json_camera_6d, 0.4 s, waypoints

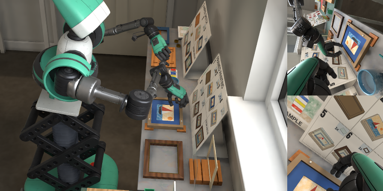R 159 43 1993, -7 79 61, 100 8 1, 30, tips 14 24 124, 23 69 125, 6 70 126, -10 40 66, -21 39 60. L 121 -179 2100, 61 64 46, 4 -61 79, 26, tips 15 -18 124, 15 -75 125, 6 -43 74, -10 -40 66, -22 -39 60. Base. Camera 1316, 4 -79 -61
{"right": {"position": [0.159, 0.043, 1.993], "rotation": [0.038, -0.609, 0.792, 0.997, 0.078, 0.012], "gripper": 0.030, "thumb": [0.014, 0.024, 0.124], "index": [0.023, 0.069, 0.125], "middle": [0.006, 0.070, 0.126], "ring": [-0.010, 0.040, 0.066], "little": [-0.021, 0.039, 0.060]}, "left": {"position": [0.121, -0.179, 2.100], "rotation": [-0.788, 0.471, 0.396, 0.038, -0.606, 0.795], "gripper": 0.026, "thumb": [0.015, -0.018, 0.124], "index": [0.015, -0.075, 0.125], "middle": [0.006, -0.043, 0.074], "ring": [-0.010, -0.040, 0.066], "little": [-0.022, -0.039, 0.060]}, "base": [0.000, 0.000, 0.000]}

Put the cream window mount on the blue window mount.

{"right": {"position": [0.158, 0.035, 1.975], "rotation": [0.038, -0.613, 0.789, 0.999, 0.016, -0.036], "gripper": 0.020, "thumb": [0.015, 0.029, 0.124], "index": [0.023, 0.063, 0.125], "middle": [0.006, 0.063, 0.125], "ring": [-0.010, 0.041, 0.066], "little": [-0.021, 0.039, 0.060]}, "left": {"position": [0.121, -0.179, 2.099], "rotation": [-0.788, 0.471, 0.396, 0.038, -0.606, 0.795], "gripper": 0.026, "thumb": [0.015, -0.018, 0.124], "index": [0.015, -0.076, 0.125], "middle": [0.006, -0.043, 0.074], "ring": [-0.010, -0.040, 0.066], "little": [-0.021, -0.040, 0.060]}, "base": [0.000, 0.000, 0.000]}
